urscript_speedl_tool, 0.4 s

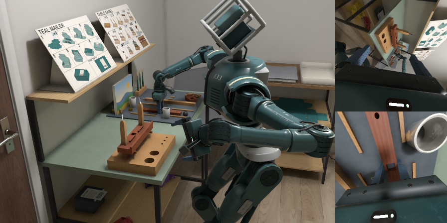R -63 813 1920, 1 100 0, -31 0 -95, 33. L 28 563 1058, -50 49 71, -27 -87 41, 110. Base. Camera 835, -1 39 92, 100 3 0

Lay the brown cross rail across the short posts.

speedl(in_tool([0.001, 0.001, -0.039, 0.00, 0.00, 0.00]), a=5) # right
rq_move(254) # right
speedl(in_tool([0.000, 0.000, 0.000, 0.00, 0.00, 0.00]), a=5) # left
rq_move(0) # left
set_base([0.000, 0.000, 0.000])
